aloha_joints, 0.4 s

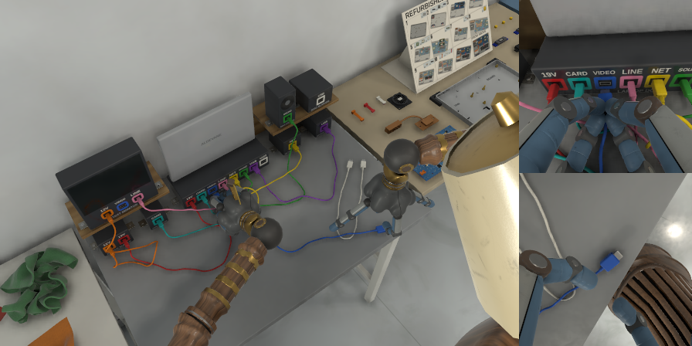R joints 73 81 -112 131 -112 80 81, 476 -316 70, 0 0 -100, -94 34 0, 32, tips 0 -26 163, 146 0 158, 0 26 162, -146 0 158. L joints 32 49 -98 96 -11 -71 -147, 816 17 40, 86 2 -51, 35 -74 57, 5, tips 0 12 179, 13 0 179, 0 -12 179, -12 0 179. Torso joints 352. Base. Camera 87 302 1184, 52 -31 -80, -56 -83 -5
[0.555, 0.854, -1.715, 1.669, -0.184, -1.236, -2.563, 0.03, 0.000, 0.012, 0.179, 0.013, 0.000, 0.179, 0.000, -0.012, 0.179, -0.012, 0.000, 0.179, 1.277, 1.406, -1.953, 2.282, -1.954, 1.399, 1.421, 0.17, 0.000, -0.026, 0.163, 0.146, 0.000, 0.158, 0.000, 0.026, 0.162, -0.146, 0.000, 0.158, 0.352, 0.000, 0.000, 0.000]

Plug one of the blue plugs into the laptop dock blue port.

[0.562, 0.850, -1.718, 1.680, -0.183, -1.240, -2.561, 0.00, 0.000, 0.012, 0.179, 0.012, 0.000, 0.179, -0.013, 0.007, 0.167, 0.008, -0.011, 0.166, 1.277, 1.406, -1.953, 2.282, -1.954, 1.399, 1.421, 0.17, 0.000, -0.026, 0.163, 0.146, 0.000, 0.158, 0.000, 0.025, 0.162, -0.146, 0.000, 0.158, 0.352, 0.000, 0.000, 0.000]
